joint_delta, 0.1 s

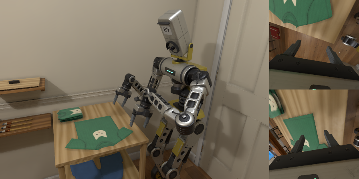R joints 7 11 -8 133 9 -112 103, 393 -207 904, 43 2 -90, -90 -3 -43, 65. L joints 57 36 -76 128 47 -100 -6, 369 102 901, 32 1 -95, -95 -3 -32, 87. Torso joints 431. Base. Camera 762 943 1488, -37 -86 -36, -92 39 2

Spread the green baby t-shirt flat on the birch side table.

R539497509422514493487497 L503476506419529532452495 B500500500
